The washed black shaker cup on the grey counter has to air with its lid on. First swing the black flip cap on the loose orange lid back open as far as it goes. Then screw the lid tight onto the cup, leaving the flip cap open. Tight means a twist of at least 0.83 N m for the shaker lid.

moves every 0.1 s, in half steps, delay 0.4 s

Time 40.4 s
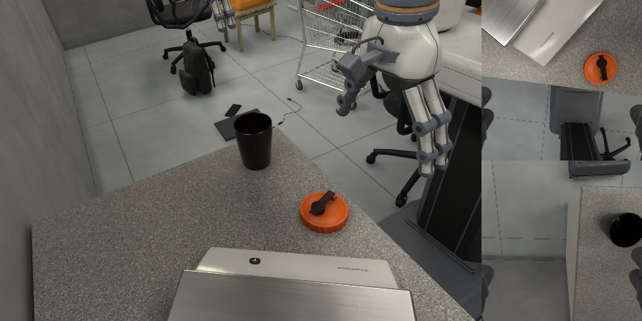C540 R477565448501600501550500413126t500425646i512574647m488574647e500513454 L539572346500600500451500587126t500575645i512426647m488426647e560520357

R502498501 L502498501
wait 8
R503498499 Lt500499500i500501500m500501500
R507504490500498500500 L501502503500498500500t500491500i500509500m500509500
R511512479500494500500 L498508504500494500500t500488500i500512500m500512500
R519524460500490500500 L494516506501490498500t500489500i500511500m500511500
R525534445500488500500 L491522509501486498500t500491500i500511500m500511500
R529542434499486502500 L489532512502482496500t500493500i500511500m500511500
R531544430499484502500 L485540515502476496500t500494500i500511500m500511500
R532546431500484500500 L483546516502474496500t500494500i500511500m500511500
R532546431498484499500 L482548517501472494500t500494499i500511497m500511497
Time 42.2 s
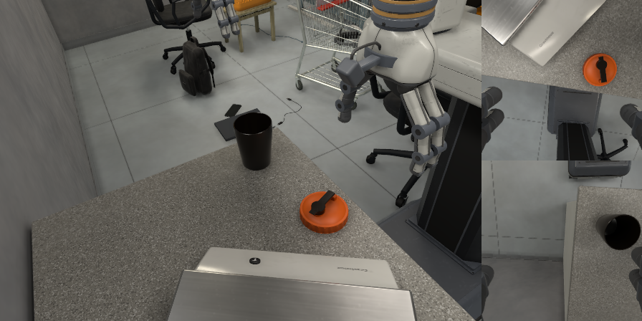C540 R480569442501600501554500416126t500425646i512574647m488574647e503517447 L538575347501600501446500584108t500563646i512438647m488438647e558523358

R531546430498484499500 L482548517501472494500t500493499i500511493m500511493
R532546431498484499500 L483548516502472496500t500492499i500507495m500507495
R531546433499484502500 L484548517502474496500t500491498i500505494m500505494
R531546433499484502500 L484548517502474496500t500491494
R530548432498484499500 L484546517502474496500t500492494i500501499m500501499
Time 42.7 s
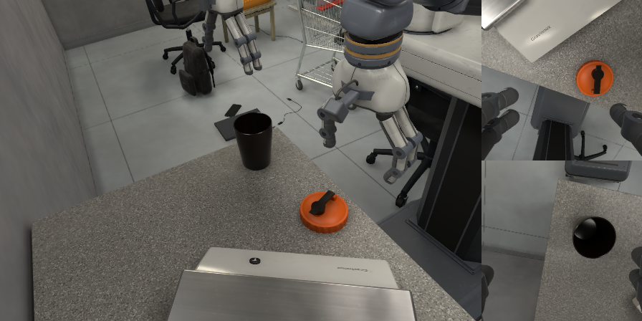C540 R488581423501600501566500425126t500425646i512574647m488574647e510528432 L534587351506600503428502570081t500553646i512455646m488455646e551534360

R529548434498484499500 L485544515502474496500t500493502i500506498m500506498
R529550434498484499500 L486544513503474495500t500501501i500500499m500500499
R530552435500486500500 L486548513503474495500t500497498i500501500m500501500
R529554438499486502500 L486550513502472496500t500491496i500504499m500504499
R527556442497484501500 L489550512502472496500t500500496i500498500m500498500
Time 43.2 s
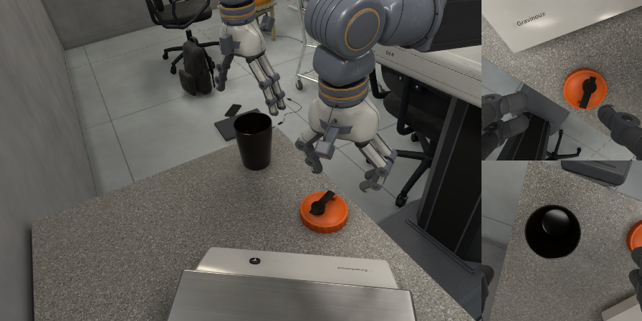C540 R496595405500600501576500435126t500425646i512574647m488574647e516539417 L529600355508599506414504550061t500540640i512462639m488462639e546544361

R523560453498486499500 L493548510500476496500t500502497
R517560464500488500500 L494544508500480496500
R511548479 L495538504501484498500
R506532489 L498532504501488498500
R503514499 L501520503501492498500
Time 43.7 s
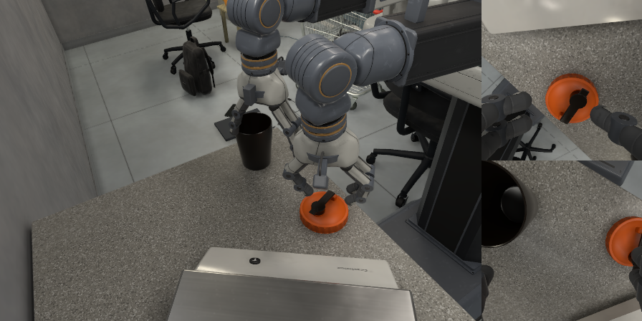C540 R503610388500600500585500447126t500425646i512574647m488574647e522552404 L525614358511599511404508527053t500535639i512465638m488465638e541556361

R502502501 L502512501500496500500
L502504501
hold
R502498501500498500500
hold
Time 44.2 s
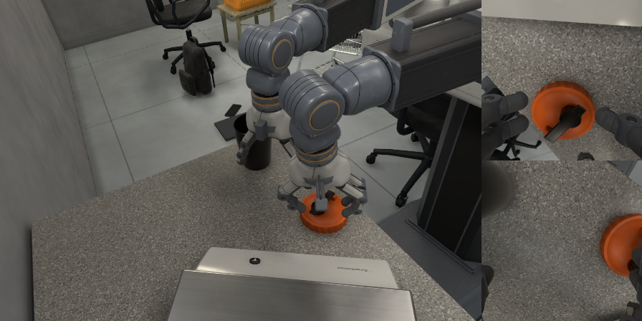C540 R504620384500600501587500450126t500425646i512574647m488574647e523558401 L524623359512598513402510516059t500539637i512462638m488462638e540563361

hold
hold
hold
R503494504 L502496501
L504494502
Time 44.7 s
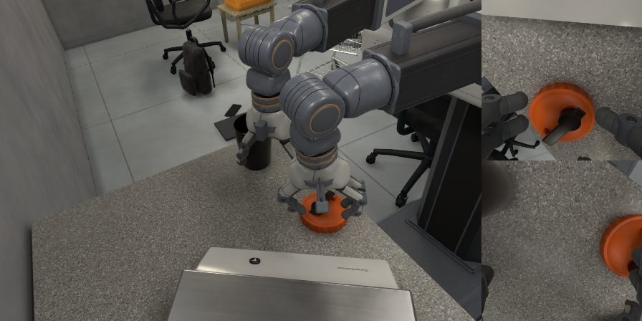C540 R504620384500600501587500451126t500425646i512574647m488574647e523558401 L524624359512599512402510516059t500539637i512462638m488462638e540563361

hold
hold
hold
R501504498497498501500 L502502501500498500500t500496495i500505493m500505493
R501514494497496501500 L504506500500496500500t500495493
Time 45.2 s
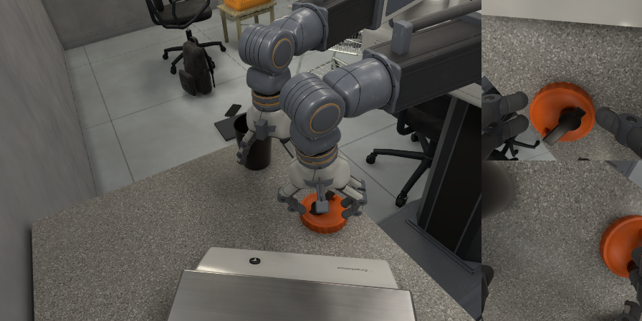C540 R505620384500600501587500451126t500425646i512574647m488574647e523558402 L524623359512599512402510516059t500539637i512462638m488462638e540563361

R500528491500492500500 L504510500500496500500i500505494m500505494
R498536490500492500500 L506514501500494500500i500503497m500503497
R499536493500494500500 L506518501500494500500
R501534498 L506522501500494500500t500499500
R500526500 L506522501t500498500i500501500m500501500
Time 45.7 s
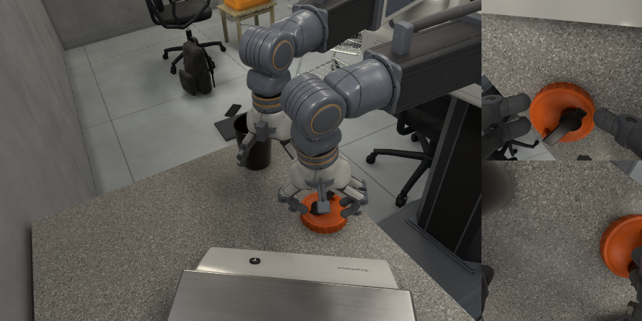C540 R505622384500600500588500453126t500425646i512574647m488574647e523561401 L525624359512598513401510514050t500535632i512467632m488467632e541564361

R502520501 L505520503500498500500t500498502i500503499m500503499
R502516501 L504516502t500499500i500501500m500501500
R502518501499500502500 L504512502t500497499i500503499m500503499
R500518500 L502508501t500499499i500499501m500499501
R502518501i500494503m500494503 L502504501t500497499i500502500m500502500
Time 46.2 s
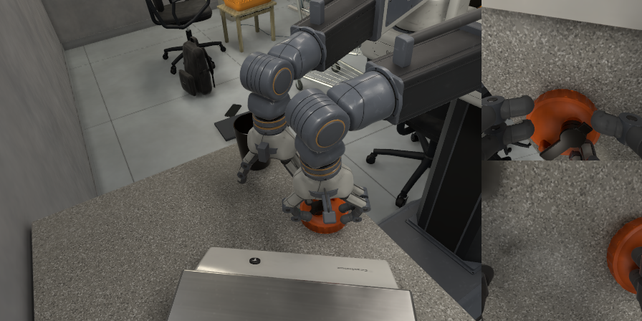C540 R504631382500600500590500456126t500425646i512574646m488574646e522568400 L526630359512598513401510510046t500533630i512470630m488470630e542569361

Ri500491504m500491504 L500502500t500501500i500499501m500499501
R501512503i500488505m500489505
Ri500486505m500487505
Ri500485506m500485506 Li500499500m500499500
Ri500483506m500484506
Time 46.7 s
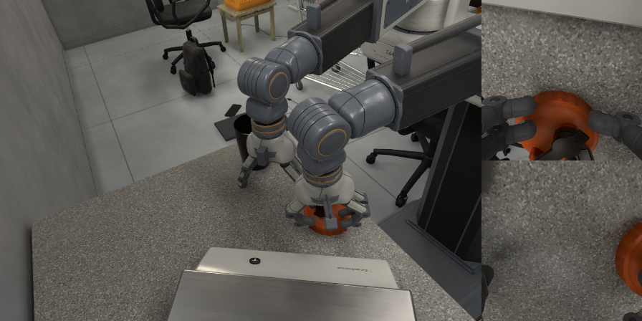C540 R504633382503600497590496456126t500425645i512582643m488582643e520569401 L526633360511598513401510509041t500530629i512471630m488471630e542571361

Ri500482507m500483506
Ri500481507m500482506
Ri500481507m500482506 L497498501
Ri500481507m500482506
Ri500481507m500482507
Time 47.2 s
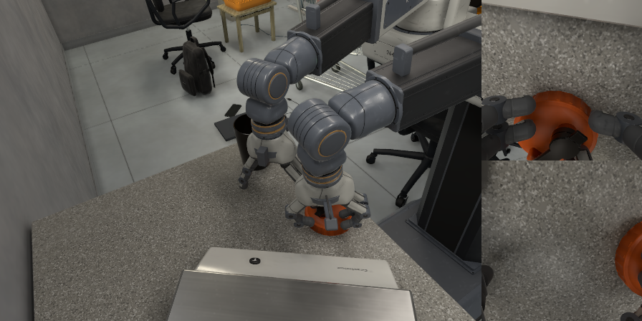C540 R505633382504600497590495456126t500425645i512580644m488580644e520569401 L526633360511598513401510509044t500531629i512470631m488470631e542571361

Ri500481506m500482506
Ri500481506m500483506
hold
hold
Ri500482505m500484505
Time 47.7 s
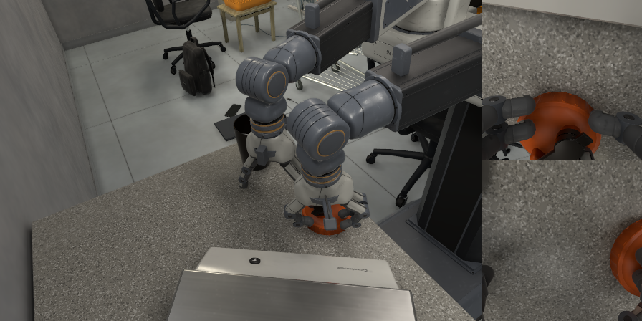C540 R505633382505600496590494456126t500425646i512576646m488575646e520569401 L526633360511598513401510509044t500531629i512470631m488470631e542571361

hold
L502500501500506500500
L507502504500516500500
L510500507500516500500
L509500509
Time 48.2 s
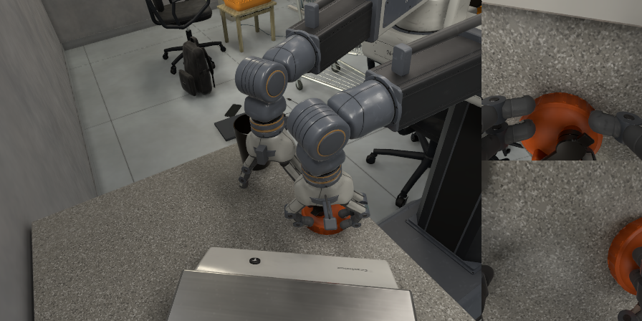C540 R505632382505600496590494456126t500425646i512574647m488574647e520569401 L526633360511598513401510509044t500531629i512470631m488470631e542571361

L505498507500502500500
L503496504
L502492501
L502488501t500499500
L501484503
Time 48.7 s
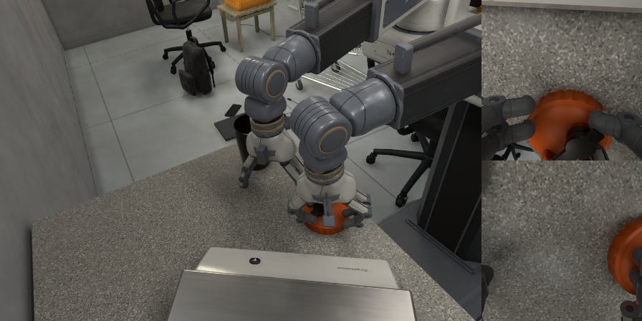C540 R505632382505600496590494456126t500425646i512574647m488574647e520569401 L528634361512598512402510518044t500531629i512470631m488470631e543571363

Rm500485504 L501478503
L501470503
L502466501t500498499
L506460506t500499499
Rm500487504 L511456513
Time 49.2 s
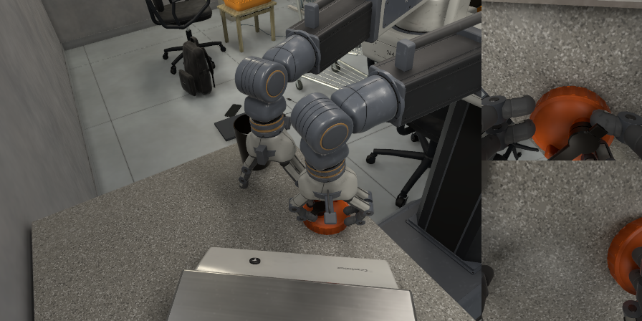C540 R505632382505600496590494457126t500425646i512574647m488574647e520569401 L528631362513598512402511518045t500532630i512470631m488470631e543569363

Ri500484505 L519458519
Rm500488504 L525460525t500501500
L530468529
Ri500485505m500489504 L530474532
L534482534
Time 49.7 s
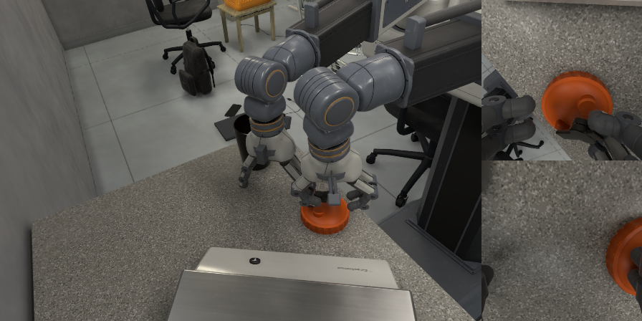C540 R505632382505600496590494456126t500425646i512573647m488572647e520569401 L530622364512598512402510518043t500530629i512470631m488470631e547561365

L536490535
Rm500489504 L535500537
L535508537
L534516534
Rm500490503 L533522531
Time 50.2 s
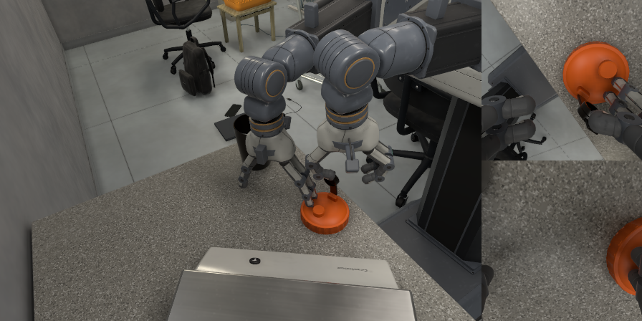C540 R504632382505600496590494456126t500425646i512573647m488573647e520569401 L539615372512599512402510518044t500531629i512470631m488470631e556556373

Ri500485504 L525524525
L517522516
L510518510
L505514507
Ri500486504m500491503 L503508504
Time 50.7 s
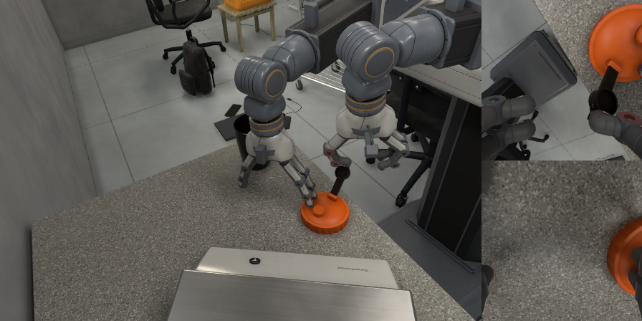C540 R504632382505600496590494456126t500425646i512573647m488573647e520569401 L548619381512599512402510518044t500531629i512470631m488470631e565560381

L502504501t500500501
hold
Rm500491503
Lt500500502
L502500501
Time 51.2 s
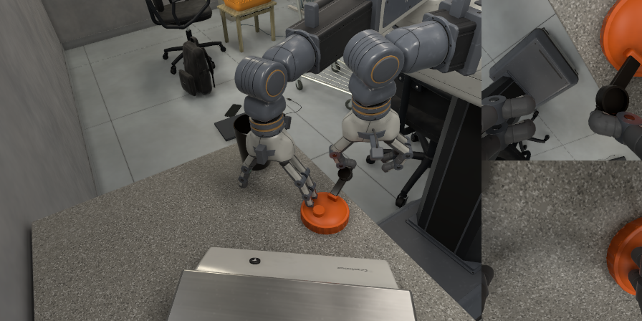C540 R504632382505600496590494456126t500425646i512573647m488573647e520569401 L550622383512599512402510518044t500531628i512470631m488470631e566562382

Rm500492503 L501494498
R501514503 L500482496500502500500t500500502
R504510505 L498468490500504500500t500501501i500499500m500499500
R505500507 L483462482498514504500t500505505i500490510m500490510
R505488512i500488504 L459464471496528507500t500511512i500482516m500482516
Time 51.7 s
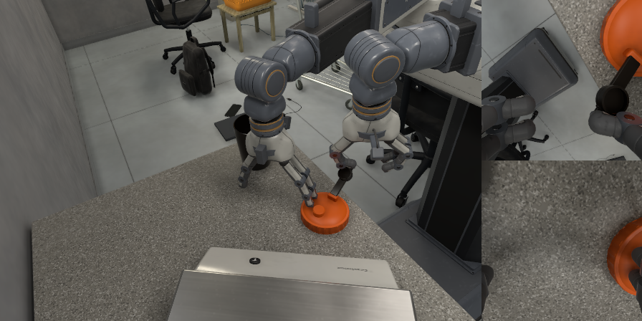C540 R504632382505600496590494456126t500425646i512574647m488573647e520569401 L550622383512599512402510518044t500531629i512470631m488470631e566561382

R488476523506508506500i500493503 L436476463494542511500t500525514i500476514m500476514
R464466533504520497500t500502500i500501499m500497500 L421494460492552514500t500528510i500478507m500478507
R443462542498542487500t500510500i500499496m500495498 L425518462492556514500t500523504i500484502m500484502
R431462549493562478500t500509502i500507497m500503499 L437538469492554514500i500489500m500489500
R430466551488572471500t500501500i500508497m500506498 L458544480493540512500
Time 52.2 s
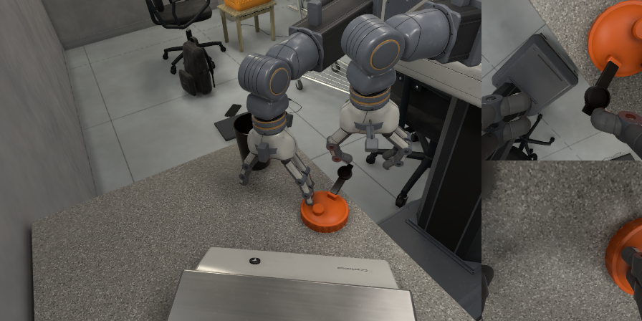C540 R505631384502600498590497456123t500425646i512562650m488568649e521566403 L544614378510599509405507532065t500539638i512457643m488457643e560555379

R436472552484570466500t500503499i500501498m500500498 L481538492495524509500
R447478556479566464500i500499499m500499499 L496524498
R456482561475562462500t500505499i500497499m500498499 L502508501499504502500
R468488564474558459500i500498500m500497500
R479494566473554456500t500510502i500492501m500492501
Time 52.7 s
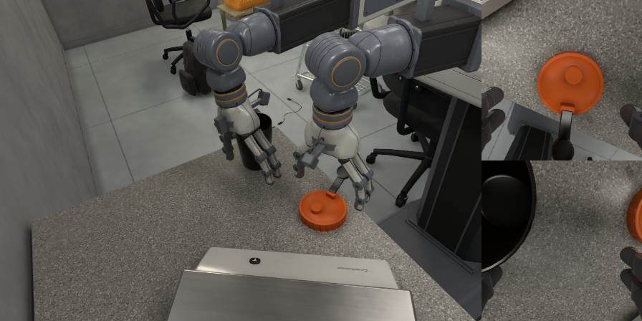C540 R489622395517598488556480420119t500432647i512567648m488568648e497561418 L527622370501600501427500569112t500566645i512436647m488436647e551561376

R491500563473550454500t500498500i500499500m500500499
R501506562474546452500t500502501i500497500m500498500
R507510558475544450500t500513501i500489501m500490501
R511512556475542450500t500501500i500499500m500499500
R515514553475540448500t500496498i500504499m500502499
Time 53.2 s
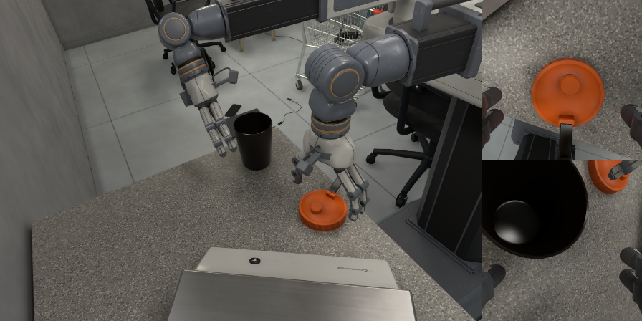C540 R480618410536580452494451413104t500440646i512560647m488561648e482569449 L527624370500600500430500571113t500566645i512436647m488436647e551562376

R517516552476540444500t500491498
R521516550477540440500i500505499m500503499
R525518547480540440500t500498500
R530518537481538438500
R534520525483538439500
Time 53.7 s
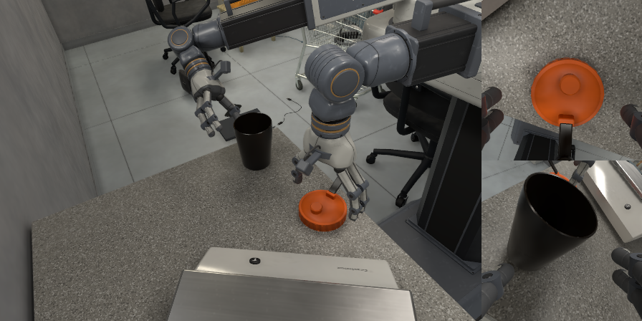C540 R482621424540546421439450439102t500440646i512559647m488560647e483589476 L527624370500600500430500571113t500566645i512436647m488436647e551562376

R532518513486530450500
R527512505492522464500
R515506501497512480500
R507502499499504493500
hold
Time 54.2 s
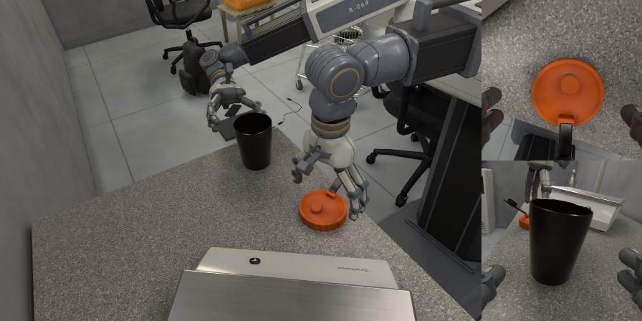C540 R489626434523512403404488475108t500437646i512562647m488562647e499608491 L527624370500600500430500571113t500566645i512436647m488436647e551562376

hold
R502496501
hold
L503498499
hold
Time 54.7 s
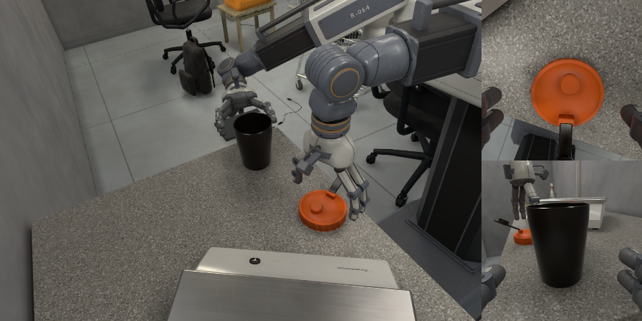C540 R491627434517506402401500483108t500437646i512562647m488562647e503611491 L527624370500600500430500571113t500566645i512436647m488436647e551562376

L504498500
hold
L503498499
hold
R502498496t500506500i500495500m500495500 L500500500t500493500i500505500m500505500
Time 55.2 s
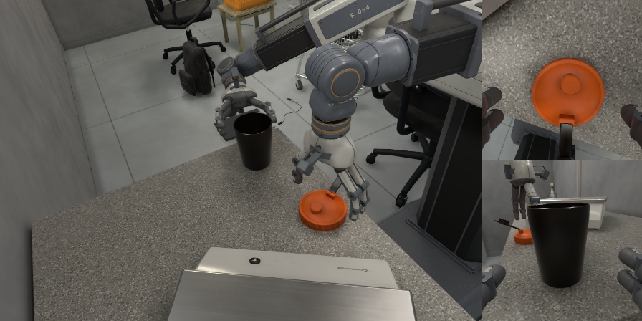C540 R491627434517507402402500483108t500437646i512562647m488562647e503611491 L527624370500600500430500571113t500566645i512436647m488436647e552562376

R503498490 L498506504500504500500
R506500480i500495500m500495500 L496516507500506500500i500505500m500505500
R508502464i500495500m500495500 L495528509500508500500t500497501i500503501m500503501
R510502451t500501500i500496500m500496500 L495538509500508500500t500503500i500501500m500501500
R512502448501500498500t500502500 L497540505t500499501i500504501m500504501
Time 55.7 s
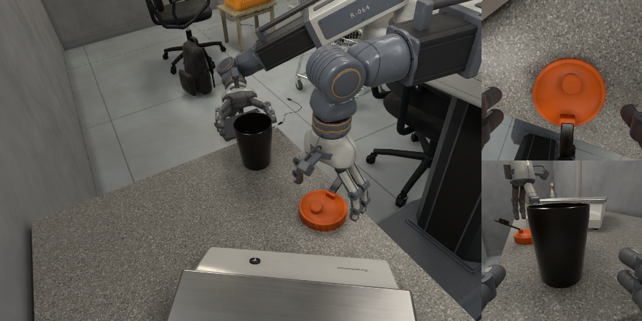C540 R491627433517507402402500483103t500439646i512560647m488560646e503611490 L527624370500600500430500571108t500563645i512438647m488438647e551563377

R511500449t500503500m500498500 L501536503t500489501i500511501m500511501
R510500456500500500500i500496500m500496500 L503524499t500496500i500504500m500504500
R508500464t500499500i500499500m500499500 L503512499t500497499i500503499m500503499
R506500476t500504500i500495500m500494500 Lt500501499i500502499m500502499
R504498488i500495500m500494500 Lt500499499i500503499m500503499
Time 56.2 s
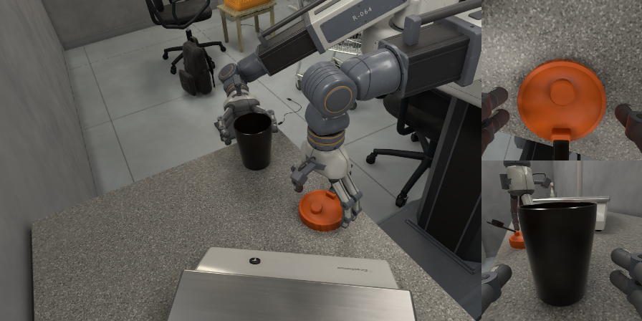C540 R493628422518507402402500482093t500443646i512554646m488554646e505611481 L526633372500600500434500575100t500560646i512443647m488443647e550571378

Rt500505500i500495500 Lt500497500i500505500m500505500
Rt500503500i500495500m500494500 Lt500495500i500505500m500505500
Rt500503500i500495500m500495500 Lt500500501i500501500m500501500
Rt500503500i500495500m500495500 Lt500487500i500510500m500510500
Rt500504500i500495500m500495500 Lt500473498i500519499m500520499
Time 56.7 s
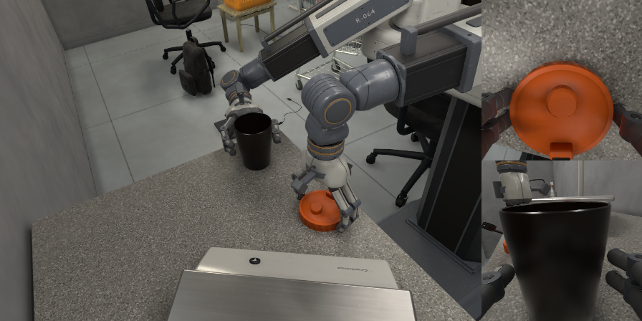C540 R495628416518507402402500482084t500448646i512549646m488548646e506611476 L526636372500600500434500575088t500554645i512449646m488449646e550572378

Rt500504500i500495500m500495500 Lt500462494i500527497m500527497
Rt500504500i500495500m500495500 Li500527497m500527497
R503498499t500501500i500499500m500499500 Lt500463493i500530496m500529496
Rt500515499i500490499m500490499 Lt500464494m500530496
Rt500528496i500480497m500480497
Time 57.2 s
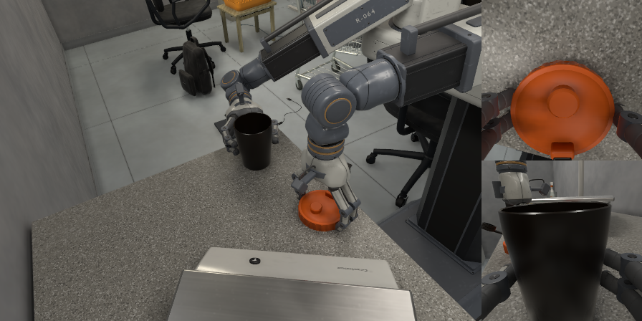C540 R495628416518507402402500482073t500452646i512543646m488541646e506611476 L526636372500600500434500575083t500552646i512451646m488451646e550572378

Rt500536492i500474495m500474495 L500496500
Ri500474495 L500488500
Rt500535491i500472494m500472494 L502474501
Rt500535492 L501446503
L498422508500496500500
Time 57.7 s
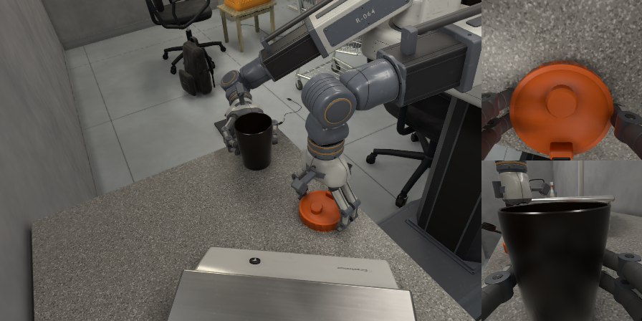C540 R495628415518507402402500482068t500455646i512541646m488539646e506611476 L526636372500600500434500575082t500551645i512451646m488451646e550572378

L489410521500488500500
L479412539500482500500
L466424559500478500500
L459440573500474500500
L454454582500474500500
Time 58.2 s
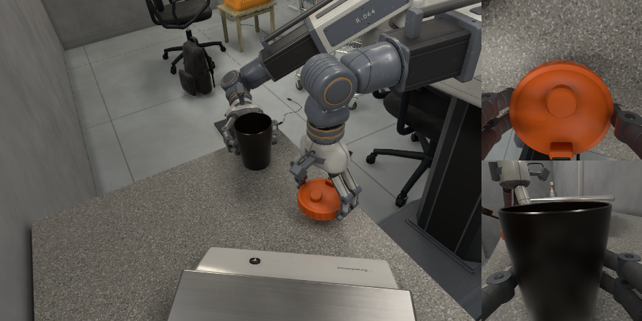C540 R495628415518507402402500482067t500455645i512540646m488539646e506611476 L525623373500600500432500573082t500551645i512451646m488451646e549560379

L451464587500474500500
L448472588500474500500
L447478590502474501500
L447484590502474501500
L452490585502476501500
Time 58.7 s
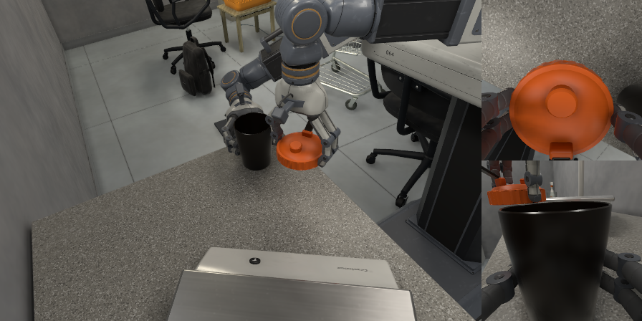C540 R495628415518507402402500482067t500455645i512540646m488539646e506611476 L515607390500600499418500557082t500551645i512451646m488451646e538548395

L465494565500482500500
L479496539500488500500
L493496517
L501496503502498501500
hold
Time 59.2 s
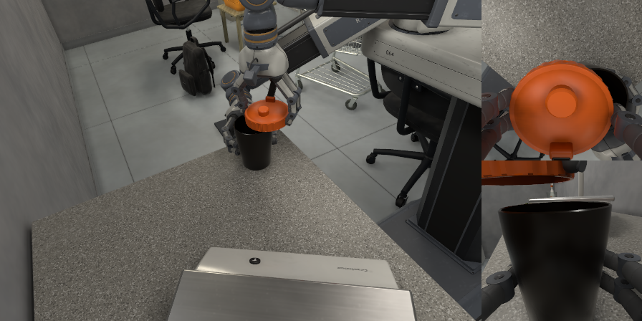C540 R495628416518507402402500482067t500455645i512540646m488539646e506611476 L501603414500600500407500537082t500551645i512451646m488451646e525545413

hold
hold
L494502499491500504500
L485506499480500508500
L484508500479500509500
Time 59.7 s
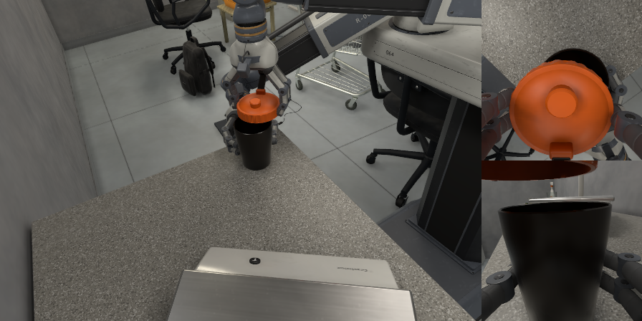C540 R495628416518507402402500482067t500455645i512540646m488539646e506611476 L499603417500600500406500533082t500551645i512451646m488451646e524545415

L490510502483500507500
L496510498
L500510500
L503508499
L503504499
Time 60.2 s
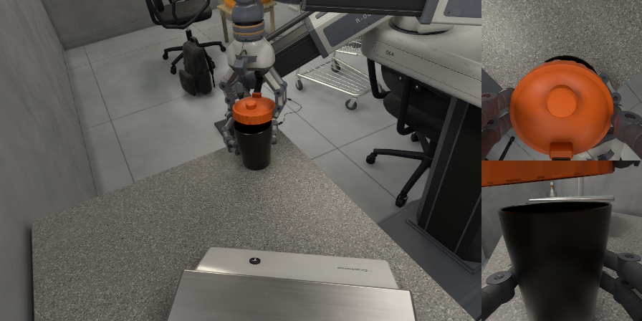C540 R495628416518507402402500482067t500455645i512540646m488539646e506611476 L496604417495599488406500533082t500551645i512451646m488451646e524547421

L499502493
L498500487
L498502487508500498500
L499506493516500495500
L501508494519500494500
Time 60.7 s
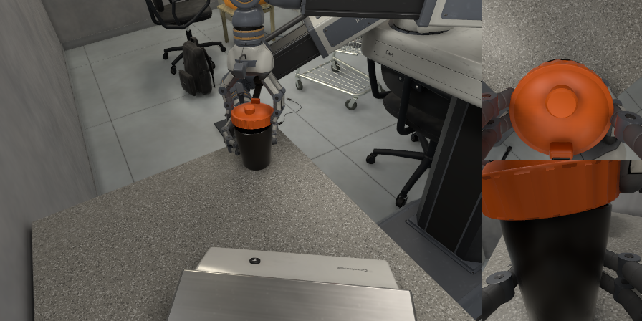C540 R495628416518507402402500482067t500455645i512540646m488539646e506611476 L496607416495599486406500533082t500551645i512451646m488451646e523549421

L502508496519500494500
L503504499
hold
hold
hold
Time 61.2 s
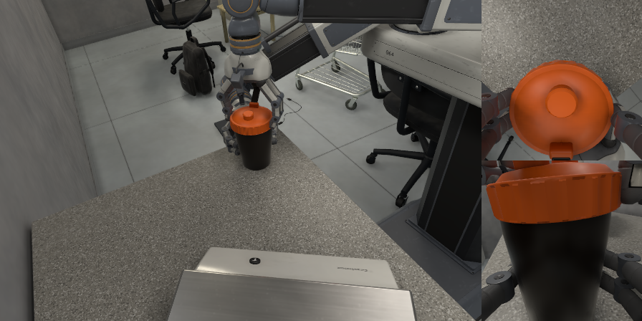C540 R495628415518507402402500482067t500455645i512540646m488539646e506611476 L495609414498600496406500533082t500551645i512451646m488451646e521550413

L503502499
L502508501
L502510501
L502508501500504500500
L503504499500520500500
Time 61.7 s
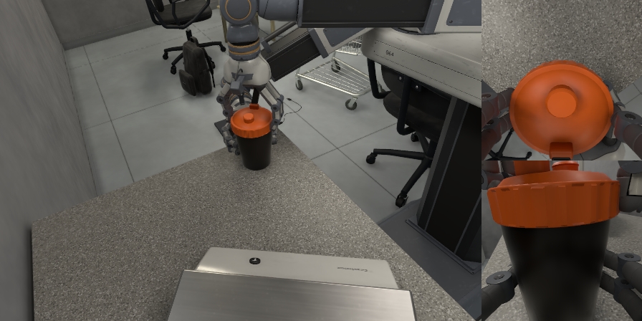C540 R495628416518507402402500482067t500455645i512540646m488539646e506611476 L495610415499600500406500533082t500551645i512451646m488451646e520551413

L501502498500542500500
L501504498500568500500
L501504498500592500500
L501504498500602500500
L501504498500604500500
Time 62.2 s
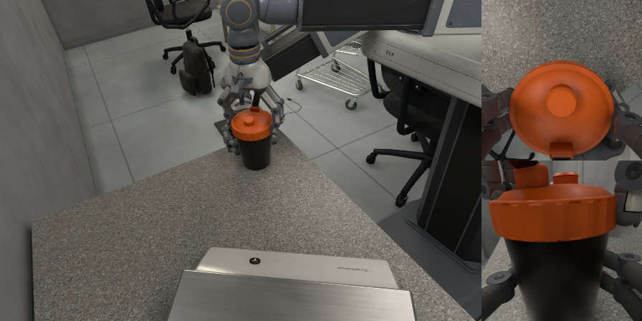C540 R495628416517507402402500482067t500455645i512540646m488539646e506611476 L495612415500600500409500542082t500551645i512451646m488452646e520552413

L501504498500604500500
L501504498500606500500
L501504498500606500500
L501504498500604500500
L501504498500604500500
